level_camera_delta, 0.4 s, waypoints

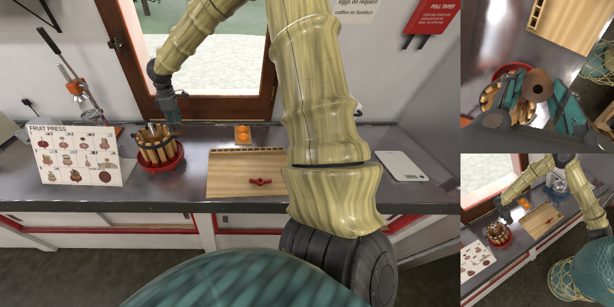R -249 468 654, 2 100 0, 13 0 -99, 51. Base. Head -40 45. Camera 753, 0 71 71, 100 0 0

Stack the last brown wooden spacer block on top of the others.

R363460540500500501490 B500500500 E500500
